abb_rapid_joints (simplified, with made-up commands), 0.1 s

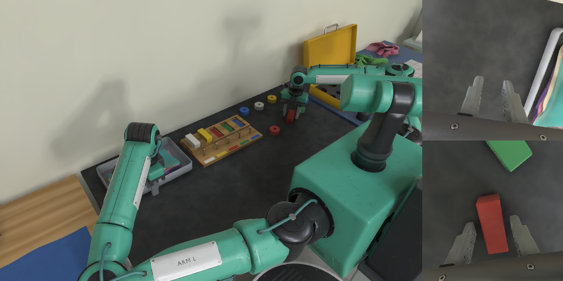R joints 98 62 -104 101 92 -82 98, 579 -387 877, 1 0 -100, -87 -50 0, 47. L joints 97 76 -80 119 -81 103 -46, 459 399 1015, 1 0 -100, 100 0 1, 26. Torso joints 556. Base. Camera -149 629 1748, 60 -45 -65, -60 -80 0
T_ROB_R: MoveAbsJ [97.8,62.3,-104.3,100.7,91.7,-81.7,98.0], v10, fine, tool0;
T_ROB_R: g_MoveTo 47.5;
T_ROB_L: MoveAbsJ [97.1,76.4,-80.0,119.0,-80.5,103.2,-46.4], v10, fine, tool0;
T_ROB_L: g_MoveTo 26.1;
Set_torso [555.7];
Set_base [0.0,0.0,0.0];

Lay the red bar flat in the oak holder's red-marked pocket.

T_ROB_R: MoveAbsJ [97.8,62.3,-104.3,100.7,91.8,-81.8,98.0], v10, fine, tool0;
T_ROB_R: g_MoveTo 41.5;
